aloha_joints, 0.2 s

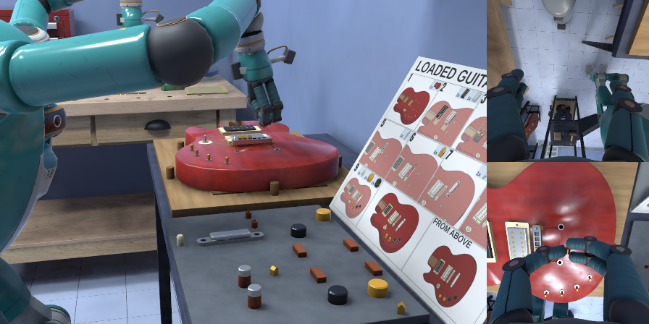R joints 116 57 -65 96 -92 95 -31, 570 -118 963, 23 1 -97, 10 -100 1, 1, tips 0 -11 130, 12 6 130, -12 8 131. L joints 112 121 -63 121 -63 102 -59, 341 417 1026, 0 0 -100, 0 -100 0, 126, tips 0 75 145, 12 -74 147, -12 -74 147. Torso joints 379. Base. Camera 287 -1158 1209, 21 93 -29, 98 -22 0
[1.960, 2.116, -1.091, 2.107, -1.093, 1.787, -1.033, 1.00, 0.000, 0.075, 0.145, 0.012, -0.074, 0.147, -0.012, -0.074, 0.147, 2.017, 1.000, -1.132, 1.684, -1.612, 1.656, -0.535, 0.01, 0.000, -0.011, 0.130, 0.012, 0.006, 0.130, -0.012, 0.008, 0.131, 0.379, 0.000, 0.000, 0.000]

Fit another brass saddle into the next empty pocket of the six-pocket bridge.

[1.961, 2.116, -1.090, 2.106, -1.092, 1.788, -1.033, 1.00, 0.000, 0.075, 0.145, 0.012, -0.074, 0.147, -0.012, -0.074, 0.147, 2.027, 0.905, -1.140, 1.643, -1.620, 1.638, -0.604, 0.00, 0.000, -0.009, 0.129, 0.012, 0.006, 0.130, -0.012, 0.006, 0.130, 0.379, 0.000, 0.000, 0.000]
